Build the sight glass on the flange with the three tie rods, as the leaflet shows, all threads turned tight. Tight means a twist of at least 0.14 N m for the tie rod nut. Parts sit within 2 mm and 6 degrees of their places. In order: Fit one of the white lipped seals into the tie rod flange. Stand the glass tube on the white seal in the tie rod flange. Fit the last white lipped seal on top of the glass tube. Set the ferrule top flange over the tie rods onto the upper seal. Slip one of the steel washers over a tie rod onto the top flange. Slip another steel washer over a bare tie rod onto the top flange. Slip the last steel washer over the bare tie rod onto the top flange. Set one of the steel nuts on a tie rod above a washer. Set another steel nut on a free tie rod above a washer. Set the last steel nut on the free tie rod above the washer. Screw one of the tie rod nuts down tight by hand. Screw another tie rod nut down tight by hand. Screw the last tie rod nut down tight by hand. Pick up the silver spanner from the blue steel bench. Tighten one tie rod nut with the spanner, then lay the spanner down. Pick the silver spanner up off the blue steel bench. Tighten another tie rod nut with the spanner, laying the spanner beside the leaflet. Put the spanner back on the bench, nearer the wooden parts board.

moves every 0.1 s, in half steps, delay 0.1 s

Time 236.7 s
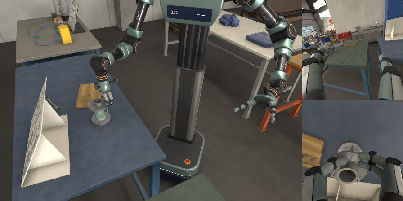C537 R441669480500600500556500417022t500480629i512519631m488519630e471615554 L607636419430507429433528569126t500575645i512426647m488426647e672590524

R477460516500554498500
R464470524502580498500
R458484529502596496500
R456498533502602498500
R454506535504604498500
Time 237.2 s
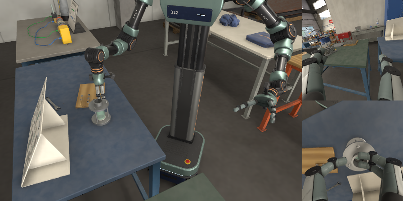C537 R434661484501600500507500400023t500480629i512519631m488519630e463612557 L607636419430507429433528569126t500575645i512426647m488426647e672590524

R454510535504604498500
R454514535504604500500
R455518539504604500500
R453518539502604500500
R451520541502602502500
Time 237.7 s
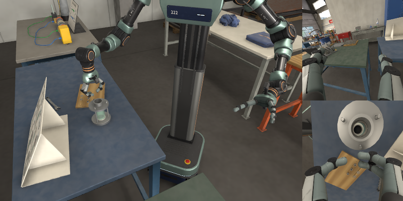C537 R422664493503600502422504438023t500480629i512519631m488519630e454607564 L607636419430507429433528569126t500575645i512426647m488426647e672590524

R451524543504604502500
R451526543504604502500
R451528543502604502500
R449532545502604504500
R449534547502604504500
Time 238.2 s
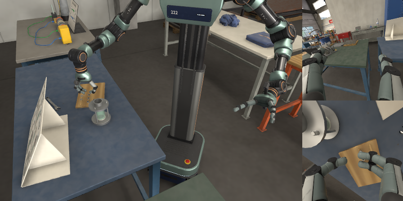C537 R410670503504600502402503519023t500480629i512519631m488519630e447603571 L607636419430507429433528569126t500575645i512426647m488426647e672590524

R447538546500604504500
R447540546500602504500
R455548541500590504500
R466554532500568504500
R481548519500540502500
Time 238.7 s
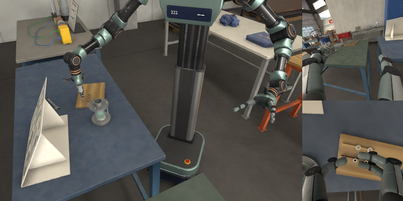C537 R394683516501600500466501594023t500480629i512519631m488519630e444600572 L607636419430507429433528569126t500575645i512426647m488426647e672590524

R493530508500516502500
R500514502500504502500
R500506502
hold
R502500502
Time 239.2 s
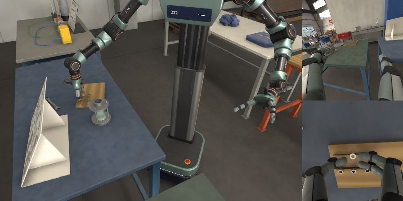C537 R392691518500600500484500599023t500480629i512519631m488519630e445601568 L607636419430507429433528569126t500575645i512426647m488426647e672590524

hold
hold
hold
R502504502
R502510504
R500512502
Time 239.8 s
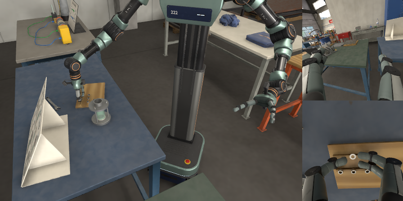C537 R392691518500600500484500599023t500480629i512519631m488519630e446601568 L607636419430507429433528569126t500575645i512426647m488426647e672590524

R500510500
hold
hold
hold
Rt500505500i500495500m500495500
hold
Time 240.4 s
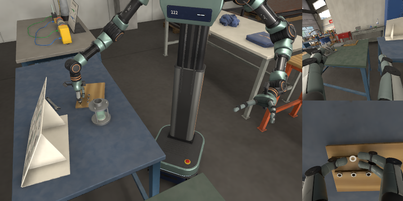C537 R392693518500600500484500599022t500480629i512519631m488519630e446601566 L607636419430507429433528569126t500575645i512426647m488426647e672590524

Ri500495500
Rt500503500i500495500m500495500
Rt500502501i500495500m500495500
Rt500502501i500495500
Rt500503501i500495500m500495500
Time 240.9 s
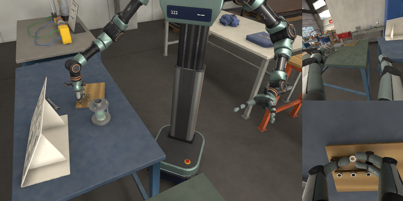C537 R392693518500600500484500599011t500485629i512513631m488514630e446601566 L607636419430507429433528569126t500575645i512426647m488426647e672590524

Rt500504500i500495500m500495500
Rt500504500i500495500
Rt500499500m500495500
Rt500502499i500498499m500498499
R500502502t500504497i500497497m500497497
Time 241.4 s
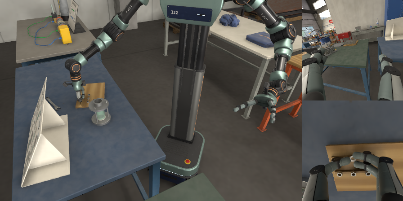C537 R392693518500600500484500599005t500487630i512508632m488509632e446601566 L607636419430507429433528569126t500575645i512426647m488426647e672590524

Rm500498498
hold
hold
hold
hold
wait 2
